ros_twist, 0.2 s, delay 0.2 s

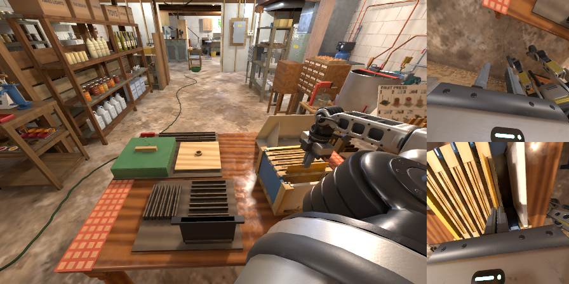R 152 -645 216, 0 0 -100, -77 64 0, 2. L 410 190 329, 0 0 -100, -63 -77 0, 34. Base. Head -46 36. Camera 101 -63 646, 57 -58 -58, -72 -70 0

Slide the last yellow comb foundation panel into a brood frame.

right_twist: {linear: {x: 0.000, y: 0.000, z: -0.034}, angular: {x: 0.00, y: 0.00, z: 0.00}}
right_gripper: {position: 0.000}
left_twist: {linear: {x: 0.000, y: 0.000, z: 0.000}, angular: {x: 0.00, y: 0.00, z: 0.00}}
left_gripper: {position: 0.034}
cmd_vel: {linear: {x: 0.000, y: 0.000}, angular: {z: 0.00}}
head: {pan: 0.00, tilt: 0.00}
